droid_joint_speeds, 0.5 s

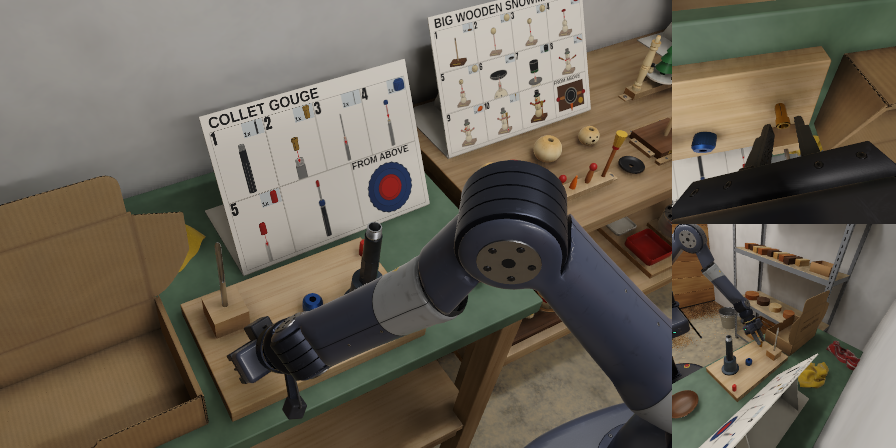R joints -55 56 84 -69 23 98, 466 437 71, 58 19 -79, -31 95 0, 32. Torso joints 540. Camera -105 562 959, 63 -29 -72, -37 -93 4

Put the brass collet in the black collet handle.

[0.00, 0.00, -0.01, 0.02, 0.00, -0.02, 1.00, 0.000]
